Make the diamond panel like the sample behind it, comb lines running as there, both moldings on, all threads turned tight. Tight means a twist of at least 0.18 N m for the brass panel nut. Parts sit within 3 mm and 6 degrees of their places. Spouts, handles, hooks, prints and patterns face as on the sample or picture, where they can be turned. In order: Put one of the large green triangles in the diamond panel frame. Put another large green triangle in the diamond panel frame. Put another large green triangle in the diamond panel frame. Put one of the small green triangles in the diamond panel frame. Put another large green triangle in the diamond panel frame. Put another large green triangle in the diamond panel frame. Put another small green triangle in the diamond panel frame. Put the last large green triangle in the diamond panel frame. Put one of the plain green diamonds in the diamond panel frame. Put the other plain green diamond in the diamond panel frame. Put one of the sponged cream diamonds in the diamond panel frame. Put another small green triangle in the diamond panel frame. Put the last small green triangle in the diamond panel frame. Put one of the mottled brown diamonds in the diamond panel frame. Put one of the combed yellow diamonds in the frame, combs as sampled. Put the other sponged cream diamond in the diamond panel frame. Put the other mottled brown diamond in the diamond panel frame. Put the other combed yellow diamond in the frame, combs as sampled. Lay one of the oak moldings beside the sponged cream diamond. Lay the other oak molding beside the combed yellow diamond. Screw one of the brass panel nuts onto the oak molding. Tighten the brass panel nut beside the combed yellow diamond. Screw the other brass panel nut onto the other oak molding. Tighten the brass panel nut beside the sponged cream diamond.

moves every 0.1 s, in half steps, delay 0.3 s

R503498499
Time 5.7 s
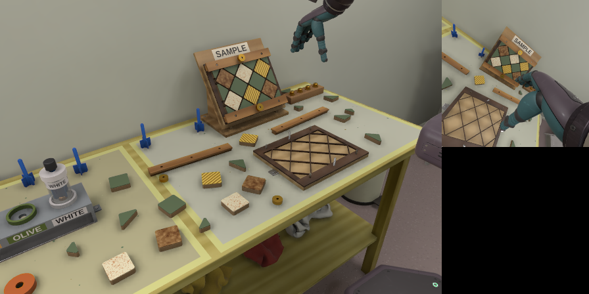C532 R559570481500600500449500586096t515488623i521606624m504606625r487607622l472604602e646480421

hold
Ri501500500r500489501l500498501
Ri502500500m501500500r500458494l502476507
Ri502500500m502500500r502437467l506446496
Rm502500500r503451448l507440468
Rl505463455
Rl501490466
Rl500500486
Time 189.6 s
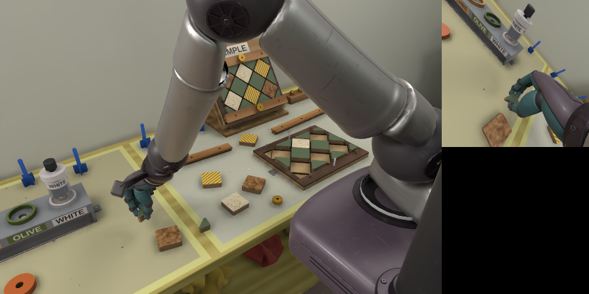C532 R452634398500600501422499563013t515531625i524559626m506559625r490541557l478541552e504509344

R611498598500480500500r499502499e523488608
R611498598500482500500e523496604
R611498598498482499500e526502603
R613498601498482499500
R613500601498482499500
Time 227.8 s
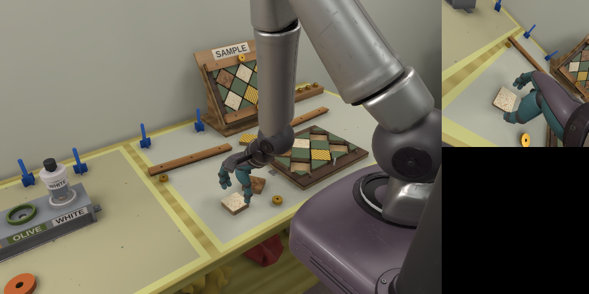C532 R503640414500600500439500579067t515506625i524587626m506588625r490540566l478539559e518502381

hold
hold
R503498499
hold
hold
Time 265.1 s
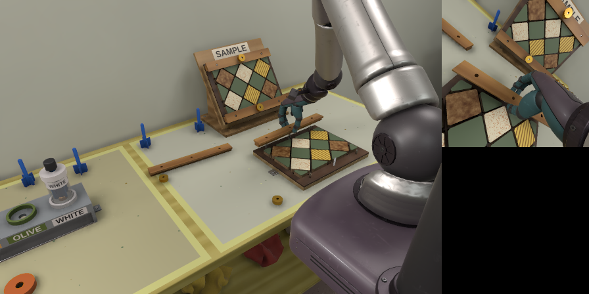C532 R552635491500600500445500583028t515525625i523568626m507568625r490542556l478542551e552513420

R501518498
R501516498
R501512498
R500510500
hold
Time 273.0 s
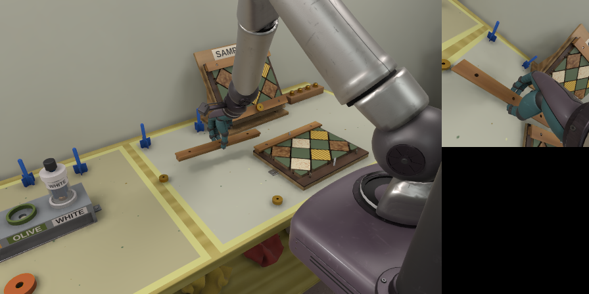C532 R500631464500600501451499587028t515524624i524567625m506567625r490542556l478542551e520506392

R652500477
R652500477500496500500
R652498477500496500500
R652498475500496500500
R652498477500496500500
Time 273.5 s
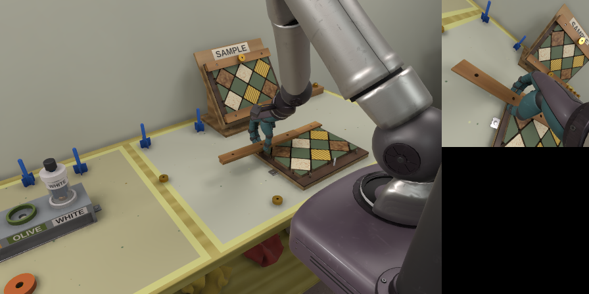C532 R531631459500600501448499586028t515524624i524567625m506567625r490543556l478542551e527504397

R647500477e558514555
R638502478498496499500
R620504479
R602504483
R579504486500498500500
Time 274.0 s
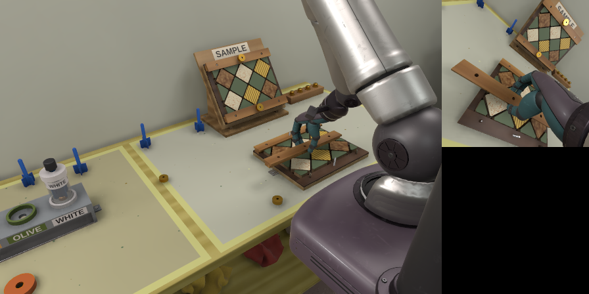C532 R562631454500600501446499584028t515524624i524567625m506567625r490543556l478542551e540506408

R556506490
R535510493
R517512496
R505510498
R503506499
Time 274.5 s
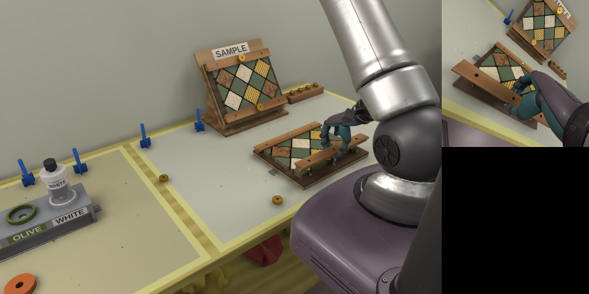C532 R578632451500600500445500583028t515524624i524567625m506567625r490543556l478542551e549509415

hold
hold
hold
hold
hold
hold
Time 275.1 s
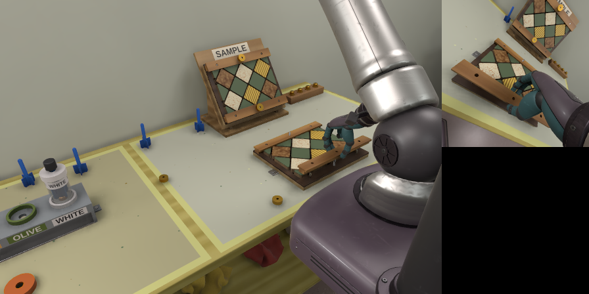C532 R579634451500600500445500583028t515524624i524567625m506567625r490543556l478542551e549510417

hold
hold
R499500497
hold
hold
R499498497
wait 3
R500500500
R500502500500502500500
R500504500
R501506498
R501510498
R501514498
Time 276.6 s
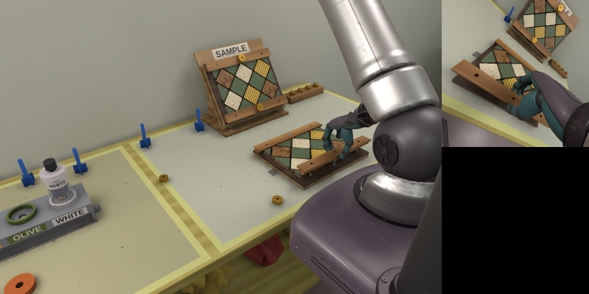C532 R579634451500600500445500584028t515524624i524567625m506567625r490543556l478542551e549511417

R501518498
R501520498
R501518498
R501516498
R501512498
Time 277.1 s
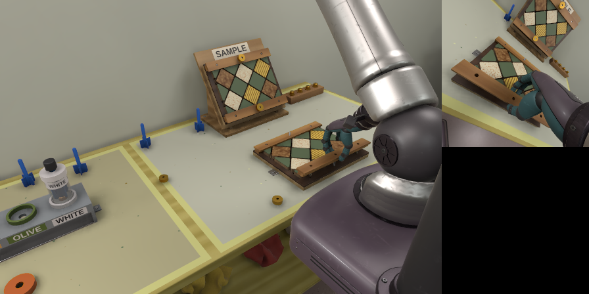C532 R578637451500600500445500584028t515524624i524567625m506567625r490543556l478542551e549513419

R501510498
hold
hold
hold
hold
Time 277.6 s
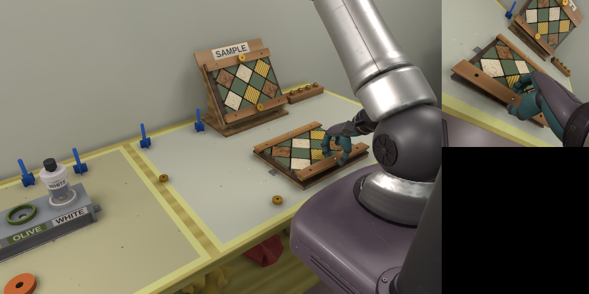C532 R578640451500600500445500584028t515524624i524567625m506567625r490543556l478542551e549516421

hold
Rt501507499i500496499m500497499
R501498498t500499500i500499500m500499500
Rt500498500i500502500m500502500
R501496498t500497500i500505500m500505500
R501488498500498500500t500497500i500505500m500505500
R498478495500496500500
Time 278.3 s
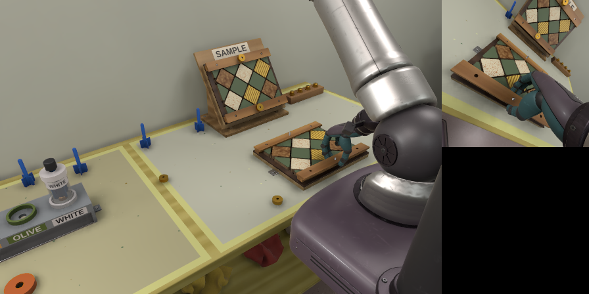C532 R578640451500600500445500584031t515522625i524567625m506568626r490543556l478542551e549516421

R479466483500490500500t500499500i500502500m500502500r500500503l500499501
R458462466500484500500t500501500r500498506l501498505e476460458
R428466443500478500500t500501500r500499504l501499504e462458448
R405476425500472500500r500498505l500499503e454460443
R390486415500466500500r500499504l500500502e453464440
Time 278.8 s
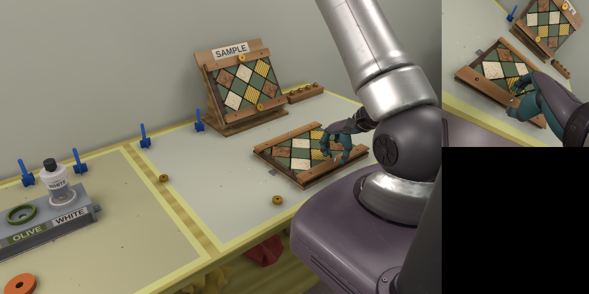C532 R574635448500600500440500580038t515520625i524573625m506573626r490542560l478540554e548511417

R385494411500464500500r500498503e452470442
R383498410500462500500r500500502l501500502e452474442
R385502411499464502500r500500502e451480444
R390510415499466502500l500500502
R402520422499470502500l500500502
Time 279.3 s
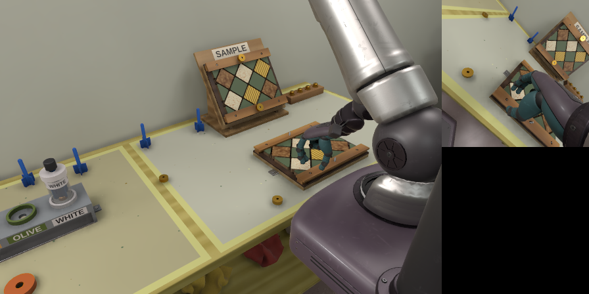C532 R551633431501600501423500563038t515520625i524573625m506573626r490540565l479539557e538504405

R424532437500474500500
R445540454500480500500
R469540475500486500500
R486532488
R497520497
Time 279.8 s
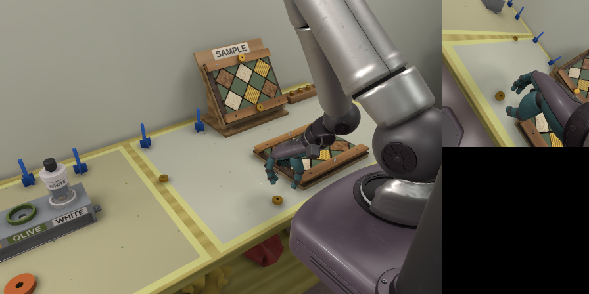C532 R534638418501600500412500548038t515520625i524573625m506573626r490540566l478539559e528505398

hold
hold
R503500499
hold
hold
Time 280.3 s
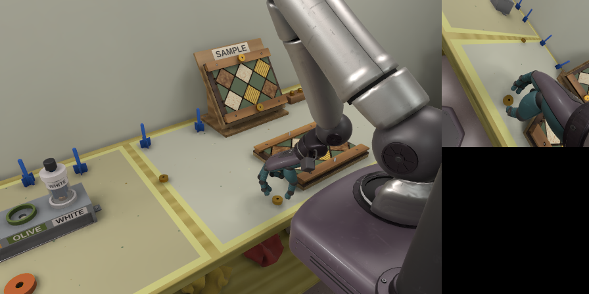C532 R532642417500600500411500545038t515520625i524573625m506573626r490540566l478539559e524510401

hold
R503504499
R503510499
R503518499
R501522498
R501522496
R501516496
hold
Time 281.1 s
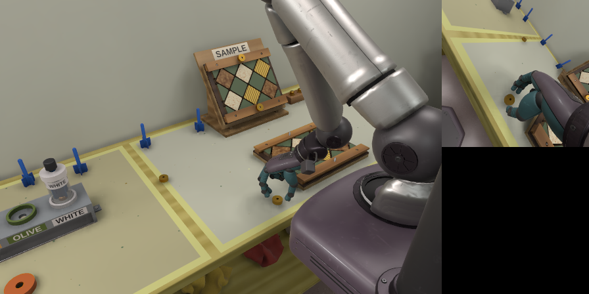C532 R532645417500600500411500545038t515520625i524573625m506573626r490540566l478539559e523513404

hold
hold
R503502499t500506500i500495500m500494500
hold
Rt500505500i500495500m500494500
R502500501t500505500i500495500m500494500
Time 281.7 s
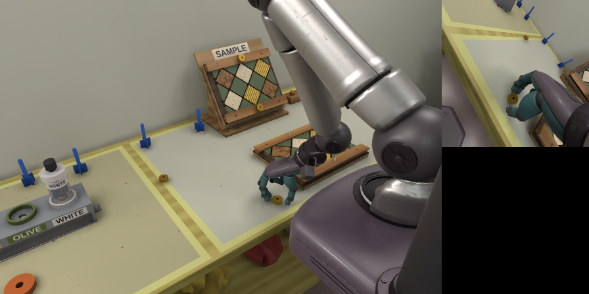C532 R532647416500600500411500545038t515520625i524573625m506573626r490540566l478539559e522516405

Rt500504500i500495500m500494500
Rt500502500i500495500m500494500
Ri500499500m500498499
Rt500508498i499498499m500497498r500500499
R503500499t501515496i499496498m500495497r500500497l500500498
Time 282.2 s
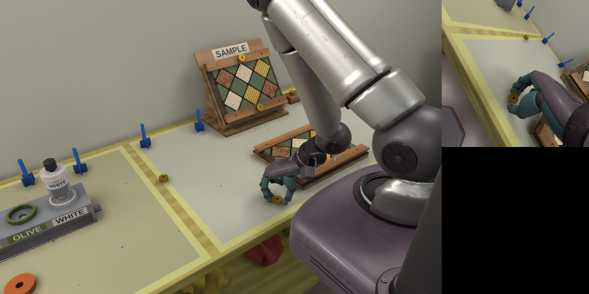C532 R532647416500600500411500545023t515526625i524564626m506563626r490540566l478539559e522516406

Rt501518495i499493498m500492497l501500497
Rr500500497
Rm500491496r500500497l501501498
R503494499t501511497i499495498m499493497r500500497l501500498
R503484499499498502500r500500497l500500498
R507464503499496502500i499496499r500500497l500500498e515464478
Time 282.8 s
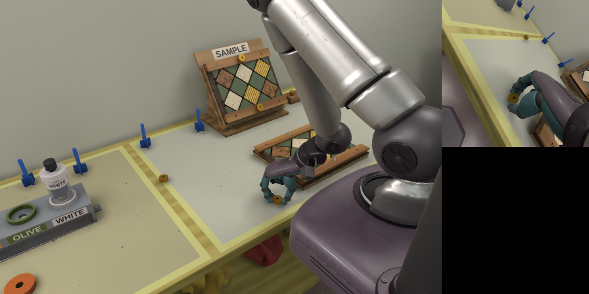C532 R532647416500600500411500545020t515529624i524564625m507564626r490540563l479540556e522516406

R517442511500494500500m500494498l500500498
R536430527500490500500r500501497l500501498
R565430548500488500500
R594444568500484500500t500513496i500494498m500493497l500501499
R612464581500484500500t500514496i499493498m500492497r499501499l500501499e562500544
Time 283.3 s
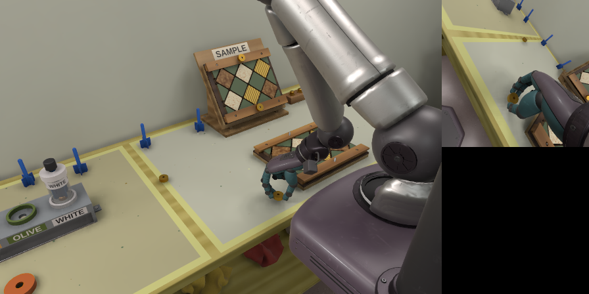C532 R533641417500600500410500543021t516528624i523564625m506564625r490540559l479540553e527508401

R620480587500482500500t500516496i499492498m500491497e554526565
R622492588500482500500i499493498r500502499
R619496584500482500500
R613500579500484500500t502516495
R599502570500486500500
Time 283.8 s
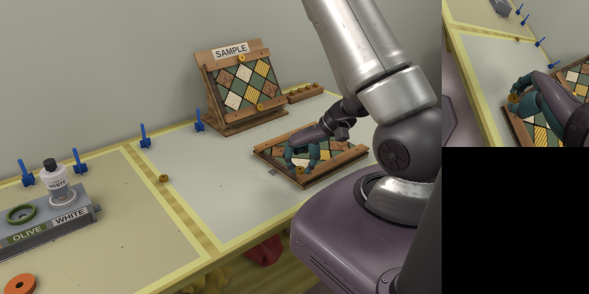C532 R553632432499600501405499532020t515529624i524563625m506564626r490542556l478542551e540507409

R580504558500488500500
R562506544
R544506530501494498500t501511497i499496499m500493497
R527508519
R512512507
